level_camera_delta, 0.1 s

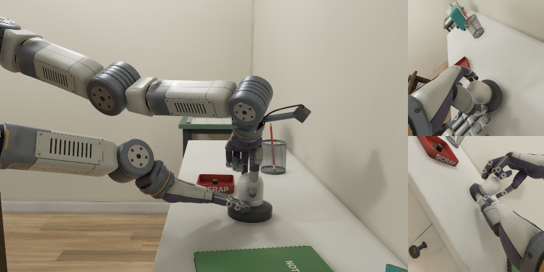R -2 329 731, 26 97 0, 87 -23 45, 30, tips 55 104 75, 27 143 97, 4 153 102, -18 145 97, -40 123 85. L 105 248 806, 0 100 0, -2 0 -100, 68, tips 15 -5 124, 24 -88 126, 6 -89 125, -10 -40 66, -21 -39 60. Base. Camera 318, 0 17 99, 100 0 0

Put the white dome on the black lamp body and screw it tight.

R495518496494500509485t500500500i501487512m506482516r500499500l500500500 L502503500500504501477t500488500i500511500m500512500r500500500l500500500 B500500500
